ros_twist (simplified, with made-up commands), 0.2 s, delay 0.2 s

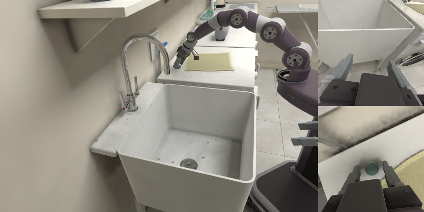R 371 -745 877, 24 -44 -86, -87 -50 1, 62. L 303 59 865, 38 -78 -50, -90 -43 -2, 94. Camera 986 418 1435, -30 -78 -55, -91 41 -8

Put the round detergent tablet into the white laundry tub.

right_twist: {linear: {x: -0.002, y: -0.001, z: 0.001}, angular: {x: 0.00, y: 0.00, z: 0.00}}
right_gripper: {position: 0.062}
left_twist: {linear: {x: 0.000, y: 0.000, z: 0.000}, angular: {x: 0.00, y: 0.00, z: 0.00}}
left_gripper: {position: 0.094}
